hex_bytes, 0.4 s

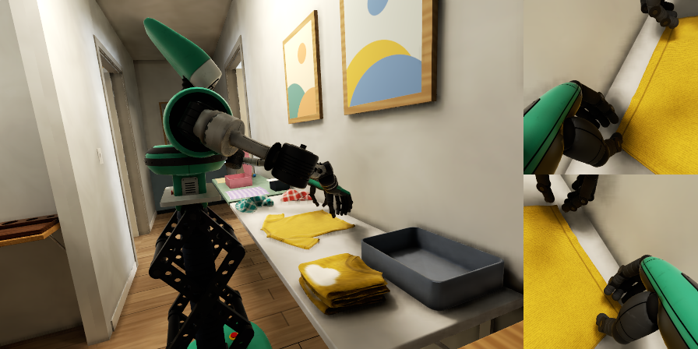R 273 349 1000, 1 100 -2, 71 0 70, 27, tips 15 27 124, 21 69 125, 4 69 125, -12 70 122, -28 72 109. L 250 363 1194, 1 100 1, -95 1 31, 15, tips 16 -35 122, 21 -63 124, 4 -67 125, -12 -70 122, -28 -72 109. Base. Camera 408, -1 16 99, 100 9 0

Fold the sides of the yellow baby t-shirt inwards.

AE06987737F58145B4AF280080080080080480D8007F18008008008008008008007ED8387E88047F7B05AFD7F680B80D800800800800800800800800800800800800800800800
